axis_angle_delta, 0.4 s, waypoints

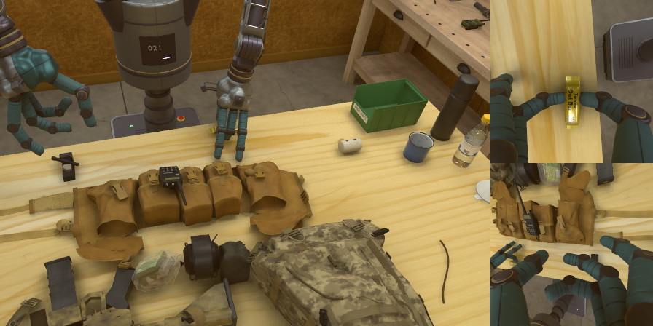R 817 -361 250, 28 31 -91, 0 -95 -33, 36, tips 0 -70 232, 37 78 235, 0 -6 220, -37 -34 165. L 661 141 4, 4 -24 -97, -99 12 -7, 27, tips 0 31 206, 37 -140 225, 0 -24 210, -37 -152 216. Camera 1791 -217 1036, -65 27 -71, 31 95 7

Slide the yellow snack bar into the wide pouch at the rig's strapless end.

right position: 0.0 0.0 0.0; rotation: 0.70 -0.61 0.38 0.7; gripper: 3.6; thumb: 0.0 -0.1 0.0; index: 0.0 0.0 0.0; middle: 0.0 0.0 0.0; ring: 0.0 0.0 -0.1
left position: 0.2 0.0 3.1; rotation: -0.30 0.95 -0.01 1.0; gripper: 1.3; thumb: 0.0 -0.6 -0.1; index: 0.0 0.8 0.4; middle: 0.0 0.9 -0.4; ring: 0.0 1.7 1.1
